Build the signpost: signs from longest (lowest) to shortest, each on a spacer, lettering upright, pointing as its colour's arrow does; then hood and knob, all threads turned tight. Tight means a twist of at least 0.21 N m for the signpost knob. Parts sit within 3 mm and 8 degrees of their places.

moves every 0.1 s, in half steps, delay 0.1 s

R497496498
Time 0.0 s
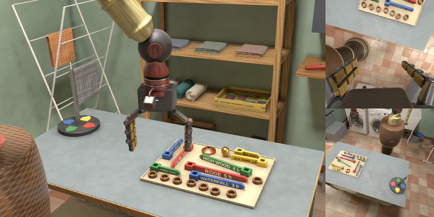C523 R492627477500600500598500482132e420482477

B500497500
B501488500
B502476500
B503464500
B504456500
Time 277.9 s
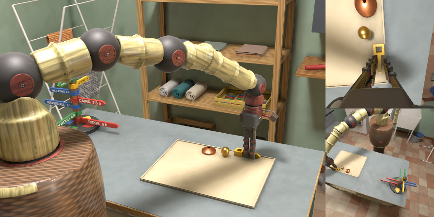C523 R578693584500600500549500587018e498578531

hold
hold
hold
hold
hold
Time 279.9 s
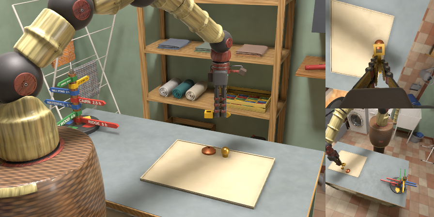C523 R547653596502600500517499599009e479528536

R382450547501470503500
R382452547501470503500
R383452546499468502500
R382452547499468502500
R381456546499470502500
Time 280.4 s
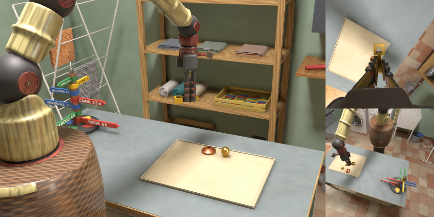C523 R518640609501600500490500599009e461513540

R381456546499470502500
R382454547501468503500
R382454547502468501500
R382454547502470501500
R381456546499470502500
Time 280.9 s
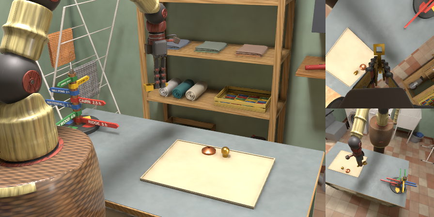C523 R488630621501600500463500593009e445504543

R382452547499470502500
R384454548499470502500
R384456548502470501500
R385456547502470501500
R383456546501470503500
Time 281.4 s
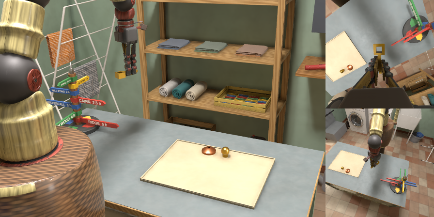C523 R458619634501600500439501580009e429499545

R383460546501468503500
R382468547499468502500
R382472547500470500500
R382482547502470501500
R385488547502472501500
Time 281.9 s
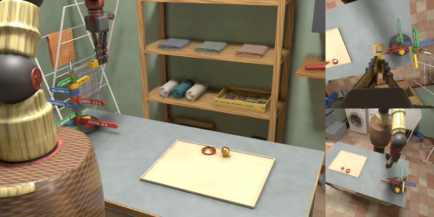C523 R427610647501600499420501560009e415500550

R395496541501476503500
R408502535501480503500
R429504526501486503500
R450502519
R471500511502498501500
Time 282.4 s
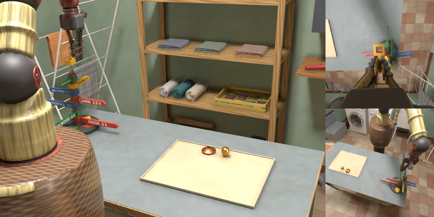C523 R401610657501600499410501543009e404506557

R484498504
R494498499
hold
hold
hold
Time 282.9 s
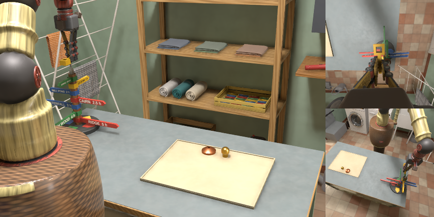C523 R396611659500600500409500542009e401508559

hold
hold
R506496497
hold
R506496497
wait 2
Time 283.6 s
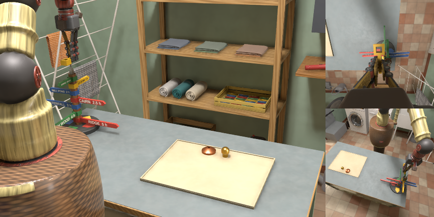C523 R397611660500600500409500542009e402508559

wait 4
R502498513
R502498533
R500502560
R498506580
R497510581
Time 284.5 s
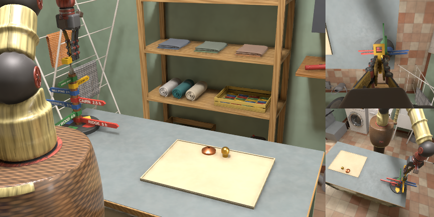C523 R397611666500600500409500542009e401515564

R498516568
R500526537
R501532510
R503526495
R502518492
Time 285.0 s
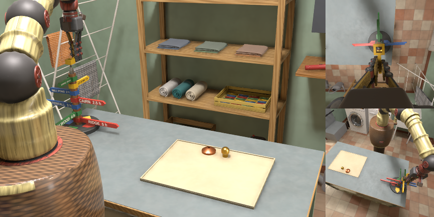C523 R396617682500600499409501542009e401535576

R501510494
hold
hold
hold
hold
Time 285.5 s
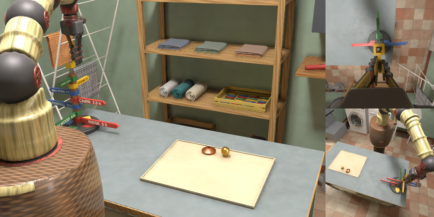C523 R396620682500600500409500542009e401537576

R502498492
R502504492
R504508493
R503508495
R503506495
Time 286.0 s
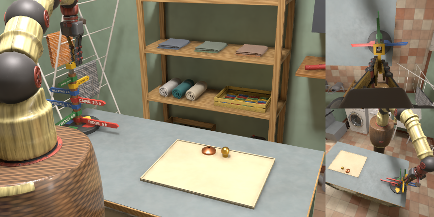C523 R396622681500600500409500542009e401537576

R501506494
hold
hold
hold
R503500495
R503504495
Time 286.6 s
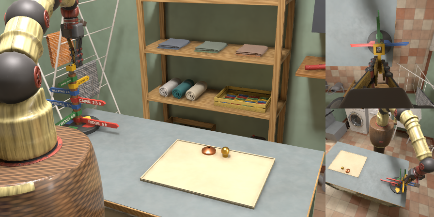C523 R396624681500600500409500542009e401537576

R501512494
R501514494
R501512494
R503504495
hold
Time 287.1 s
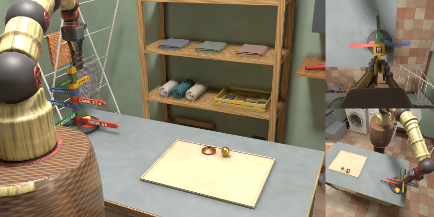C523 R396627681500600500409500542009e401538577

R501496494
hold
hold
R503496495500500500521
hold
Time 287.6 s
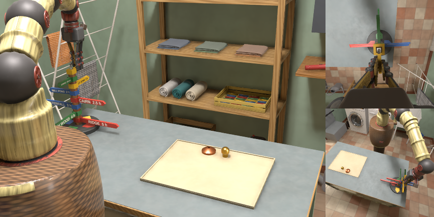C523 R396628681500600500409500542009e401538577

hold
hold
hold
hold
hold
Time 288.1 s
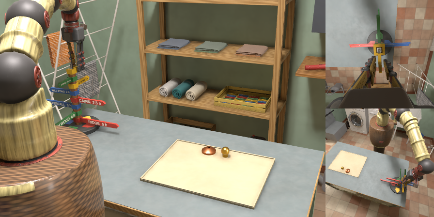C523 R397628681500600500409500542029e401538577

hold
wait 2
R501484494
R504472493500502500500
R517460487502510501500
R537460475502518501504
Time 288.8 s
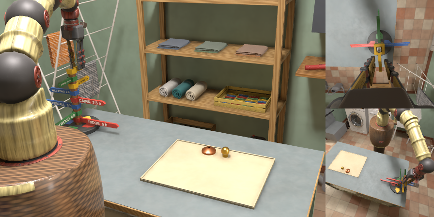C523 R397624681500600500410501543030e401537576

R564468461500532500500
R587484446500546500508
R604506436500556500500
R614518432500560500508
R616526428497562501500
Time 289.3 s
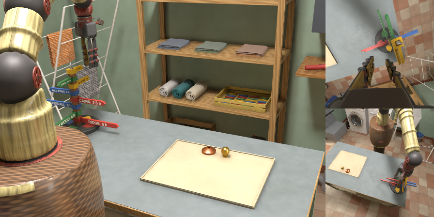C523 R416621669500600501431500572039e410522568

R615528430500564500504
R615528430500564500500
R616528428498562499504
R617528429498562499500
R616532431498564499504
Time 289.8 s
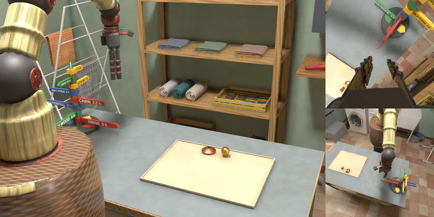C523 R446629652499600500480500598049e424514560

R615536430498564499500
R614540432499564497504
R611546432499562497500
R608548433501562498504
R606550432500564500500
